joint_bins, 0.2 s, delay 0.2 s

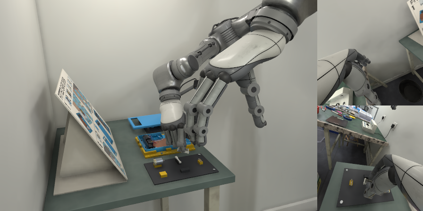R joints 30 54 -46 94 86 -51 -29, 582 -275 53, -16 10 -98, 53 85 0, 1, tips 18 39 122, 19 64 124, 7 47 72, -11 45 64. L joints 69 38 -61 93 -136 79 -113, 673 49 252, 0 0 -100, -100 0 0, 104, tips 9 10 133, 25 -112 135, 6 -113 135, -11 -113 131. Torso joints 856. Base. Camera 924 383 410, -36 -89 -29, -92 39 -4

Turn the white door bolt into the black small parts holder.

105 138 141 135 95 146 181 0 128 129 128 128 127 127 128 128 127 128 129 127 128 128 128 128 128 128 128 255 128 128 128 128 128 128 128 128 128 128 128 128 128 128 128 128
